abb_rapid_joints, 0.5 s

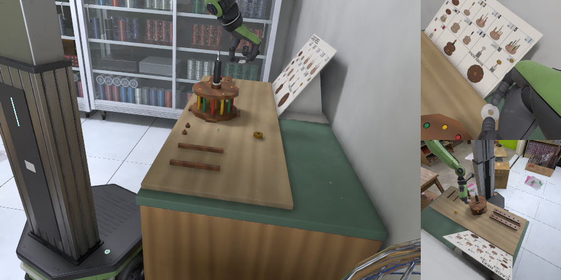R joints -49 74 109 -40 113, 321 -482 947, 12 8 -99, 72 -69 3, 11, tips 18 28 107, 18 63 108, 7 45 64, -10 42 57. Torso joints 875. Base. Camera -583 -832 1169, 79 39 -48, 47 -88 7
MoveAbsJ [-49.5,74.2,108.6,-40.0,113.3], vmax, fine, tool0;
g_MoveTo 11.3;
Set_thumb [17.6,27.7,106.5];
Set_index [17.8,63.4,108.3];
Set_middle [6.5,44.7,64.4];
Set_ring [-9.9,41.8,57.5];
Set_torso [874.9];
Set_base [0.0,0.0,0.0];

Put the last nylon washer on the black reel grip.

MoveAbsJ [-48.1,72.0,107.9,-39.6,110.9], vmax, fine, tool0;
g_MoveTo 0.0;
Set_thumb [17.3,29.4,105.2];
Set_index [18.2,58.3,106.5];
Set_middle [6.5,44.7,65.2];
Set_ring [-9.9,41.0,58.0];
Set_torso [901.9];
